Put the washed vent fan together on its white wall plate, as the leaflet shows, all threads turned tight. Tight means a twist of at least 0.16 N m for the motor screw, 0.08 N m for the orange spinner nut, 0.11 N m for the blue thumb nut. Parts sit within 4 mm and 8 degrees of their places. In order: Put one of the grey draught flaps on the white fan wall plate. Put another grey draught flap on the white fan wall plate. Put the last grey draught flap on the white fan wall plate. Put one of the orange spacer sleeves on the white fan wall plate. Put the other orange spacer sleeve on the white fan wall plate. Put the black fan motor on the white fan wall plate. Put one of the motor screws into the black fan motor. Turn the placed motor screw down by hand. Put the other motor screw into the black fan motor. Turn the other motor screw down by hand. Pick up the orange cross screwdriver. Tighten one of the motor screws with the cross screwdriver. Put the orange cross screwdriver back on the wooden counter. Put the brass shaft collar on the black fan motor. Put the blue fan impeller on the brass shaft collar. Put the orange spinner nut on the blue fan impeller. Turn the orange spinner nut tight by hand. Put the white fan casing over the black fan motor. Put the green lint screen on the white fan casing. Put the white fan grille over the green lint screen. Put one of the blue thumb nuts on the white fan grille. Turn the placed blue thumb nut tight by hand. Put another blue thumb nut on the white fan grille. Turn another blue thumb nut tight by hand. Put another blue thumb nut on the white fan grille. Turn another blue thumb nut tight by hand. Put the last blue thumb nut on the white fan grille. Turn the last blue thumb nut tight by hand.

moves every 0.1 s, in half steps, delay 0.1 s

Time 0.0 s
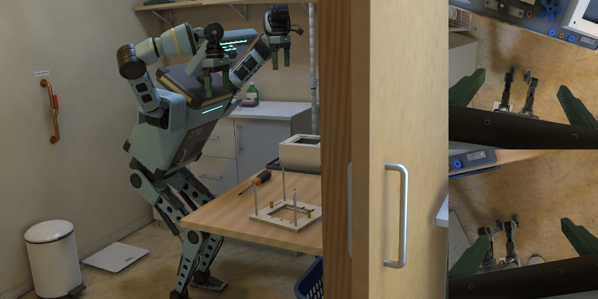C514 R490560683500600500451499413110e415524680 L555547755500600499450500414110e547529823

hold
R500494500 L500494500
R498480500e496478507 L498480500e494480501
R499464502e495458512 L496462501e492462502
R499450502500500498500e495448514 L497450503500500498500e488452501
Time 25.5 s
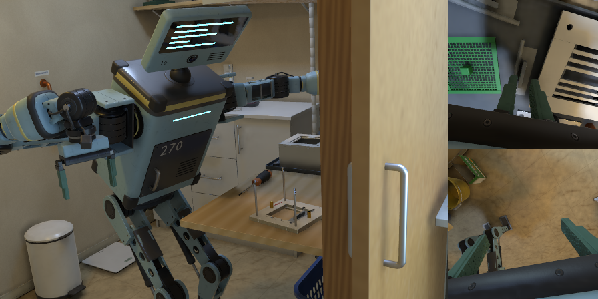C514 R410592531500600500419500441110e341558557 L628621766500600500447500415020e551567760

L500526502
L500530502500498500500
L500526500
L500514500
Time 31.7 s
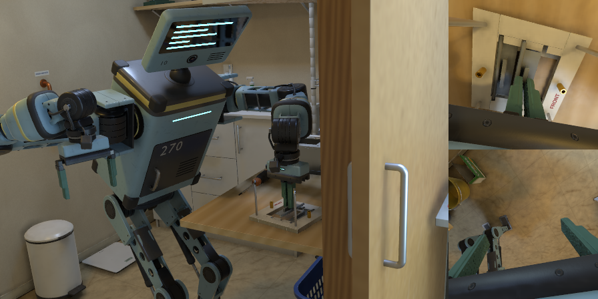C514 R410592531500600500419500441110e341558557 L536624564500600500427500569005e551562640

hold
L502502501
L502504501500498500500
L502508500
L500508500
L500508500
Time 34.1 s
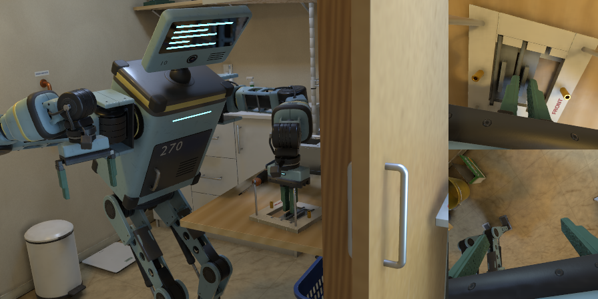C514 R410592531500600500419500441110e341558557 L536625564500600500427500568014e551563640

L495412503
L487388507
L473388517500502500540
L449410534500514500540
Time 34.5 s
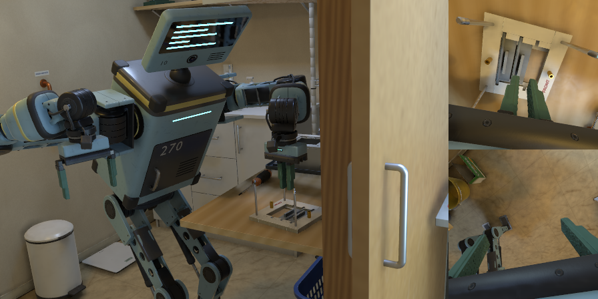C514 R410592531500600500419500441110e341558557 L533604566500600499427501568021e552552642

L429442553502528500540
L445472582502534501500e532474545
L477490605500530502500e551482570
L517498615500518502500
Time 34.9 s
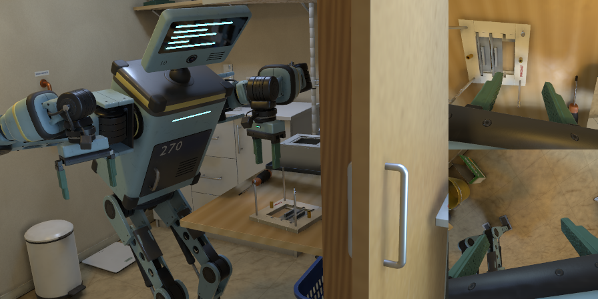C514 R410592530500600500419500441110e341559557 L522596582500600499443501582061e558545651

L545498612
L562494606502496501500
L570494604502492501500
L576494602502486501500
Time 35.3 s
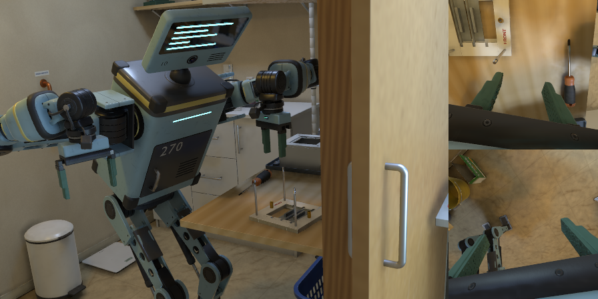C514 R410592531500600500419500441110e341559557 L532595603500600499444501583061e568545668

L575494600500482500500
L578494602500476500500
L575494600502472500500e509510617
L575494600502468501500e500508620
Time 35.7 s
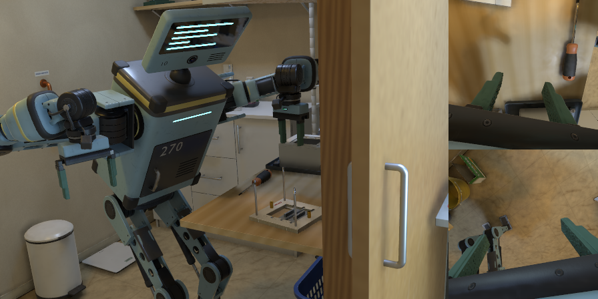C514 R410592531500600500419500441110e341559557 L551593627500600499430501572061e575548700

L575494599502466501500
L577492598502464500500
L574492597502462500500
L575494599500458500500
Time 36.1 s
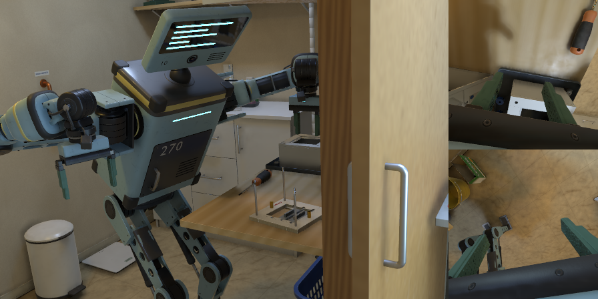C514 R410592531500600500419500441110e341559557 L565592645500600500416500554061e573551718

L575494599500458500500
L575492599502460500500
L575492599502460500500
L575494599502454500500
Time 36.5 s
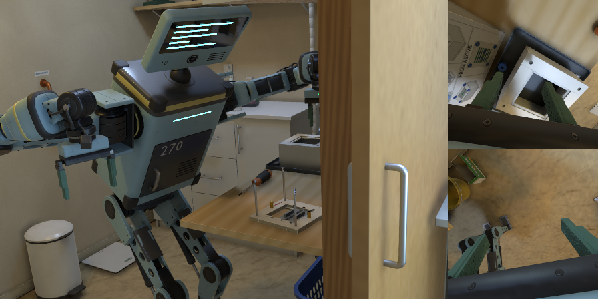C514 R410592531500600500419500441110e341559557 L581590667500600499403500526061e567557738

L577494598501448498500
L577492598501448498500
L574494597502450500500
L577494598502454500500
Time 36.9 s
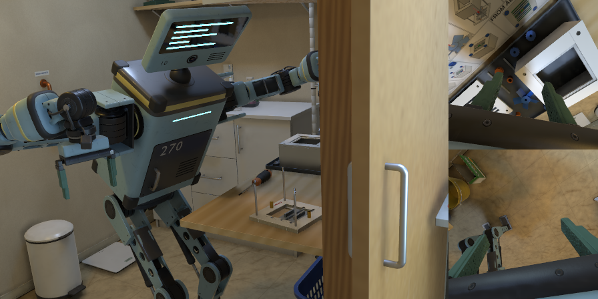C514 R410592531500600500419500441110e341559557 L599589690500600499401500484061e559561751

L577496598502456500500
L575500599502456500500
L575504599501454498500
L577510598501452498500
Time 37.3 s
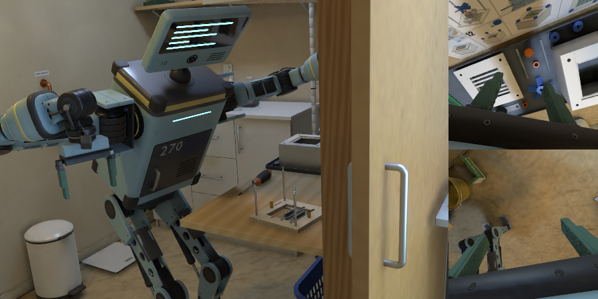C514 R410592531500600500419500441110e341559557 L613588709499600500410499457061e557562753

L576516596501452498500
L576528594502452500500
L573540591501454498500e517492477
Re499494502 L564560581501468498500e517492477
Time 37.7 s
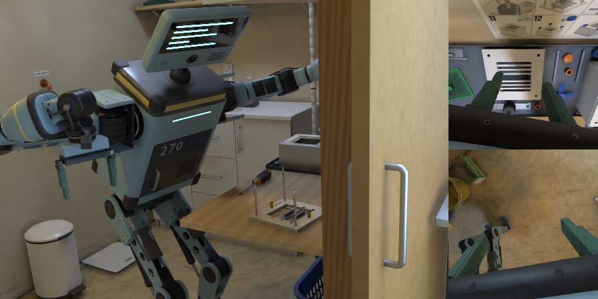C514 R410592531500600500419500441110e341558557 L631594732499600499434499425061e559562750

L555578569501484498500
L538584544
L522580523
L510550508
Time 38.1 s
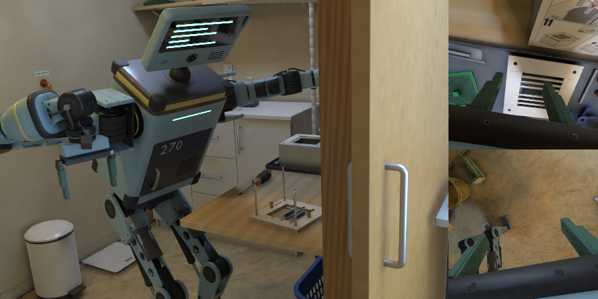C514 R410592531500600500419500441110e340558557 L639611743499600499439499421061e562563746

L504518501501500498500
hold
hold
hold
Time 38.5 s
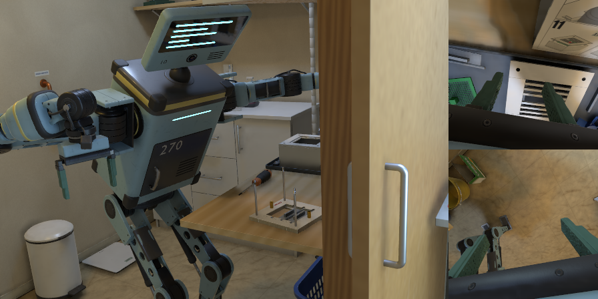C514 R410592531500600500419500441110e340558557 L639613743500600500439500420061e562563746

B499504500
B498510500
B497518500
B497524500
B496529501
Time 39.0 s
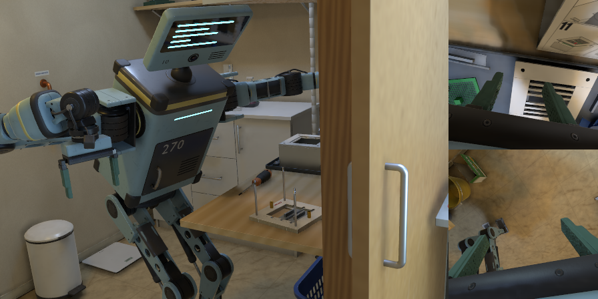C514 R413592535500600500419500441110e344558563 L642613747500600500439500421061e566563752

B495532501
B494534501
B495534500
B495532500
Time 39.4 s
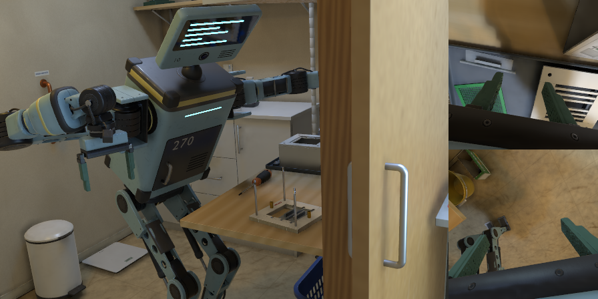C514 R420592545500600500419500441110e351558571 L649613758500600500439500420061e572563761

B496528500
B496524500
B497518500
B498511501
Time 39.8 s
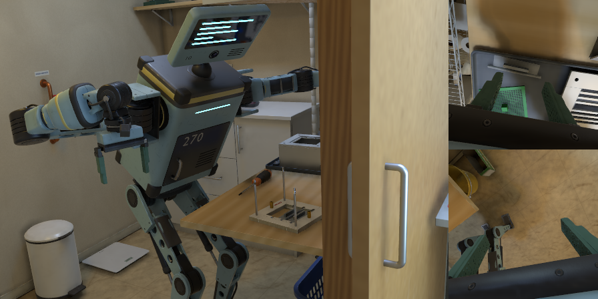C514 R428592556500600500419500441110e359558583 L657614769500600500439500420061e580563773

hold
hold
hold
hold
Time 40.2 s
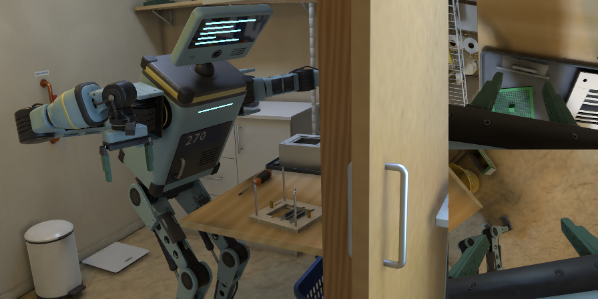C514 R429592558500600500419500441110e359558584 L657613771500600500440500420061e580563774

hold
L502530500
L501554498
L501542498
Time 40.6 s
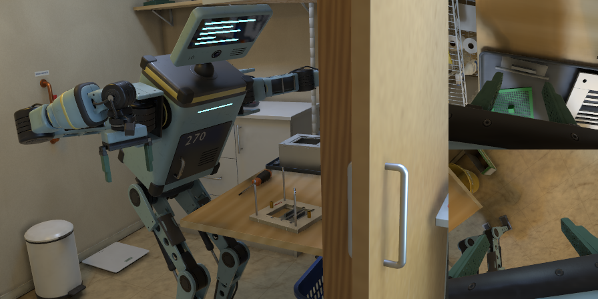C514 R429592558500600500419500441110e359558584 L658616771500600500440500420061e580564774

hold
hold
hold
hold
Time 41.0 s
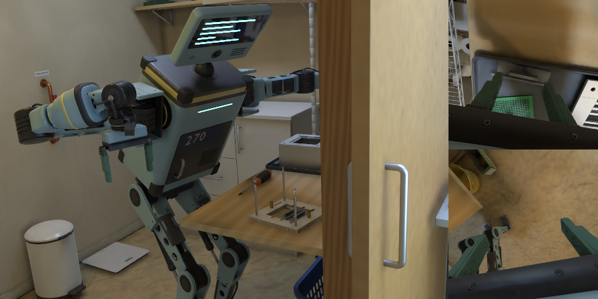C514 R429592558500600500419500441110e359558584 L658621771500600500440500420061e580565774

hold
L500514500
L500530500
L500534500
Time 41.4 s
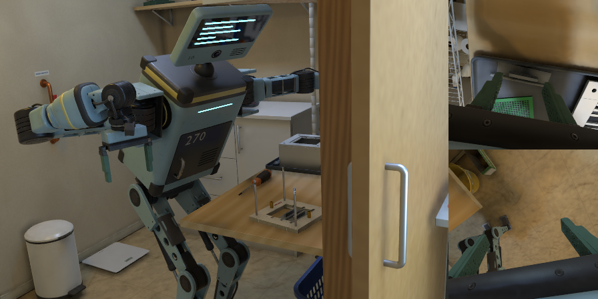C514 R429592558500600500419500441110e359558584 L658623771500600500440500420061e580565774

L500528500
L498516500
hold
hold
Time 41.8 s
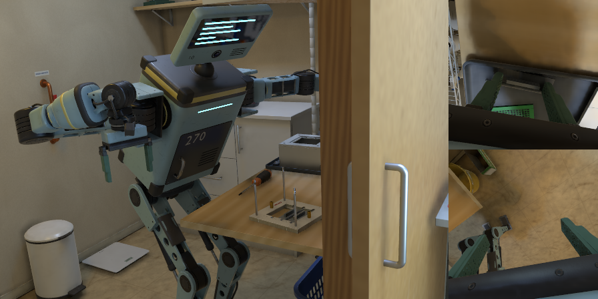C514 R429592558500600500419500441110e359558584 L658628770500600500440500420061e581567774

L500500500500500500460
L500500500500500500460
L500500500500500500460
L500500500500500500490
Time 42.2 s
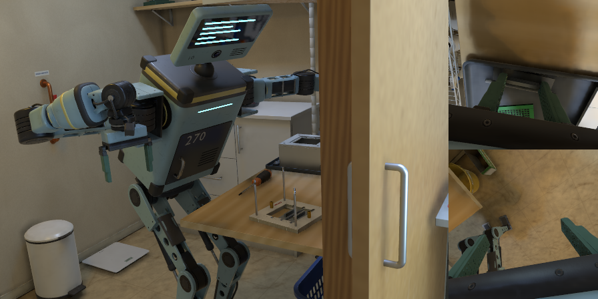C514 R429592558500600500419500441110e359558584 L658628771500600500440500420049e581567774

L500500500500500500490
L500500500500500500490
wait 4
L500490500
L497480495500502500500
L479468468500510500500
L459460438500520500500
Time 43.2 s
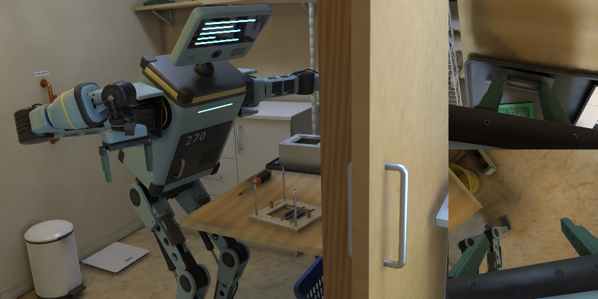C514 R429592558500600500419500441110e359558584 L657625769500600500439500421049e579566776

L446458417500532500500
L436462405499544502500
L433468399499552502500
L432472398499556502500
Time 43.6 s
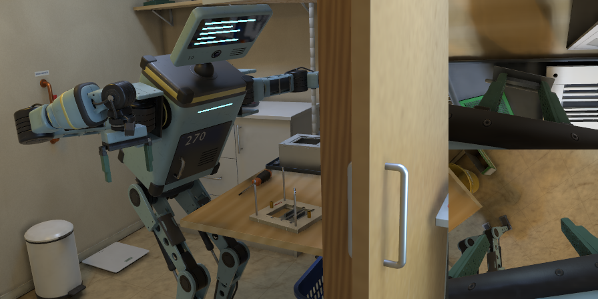C514 R429592558500600500419500441110e359558584 L645617751501600500420501440049e573565783

L432474396499562502500
L430474396499568502500
L432474398499572502500
L432476398500572502500
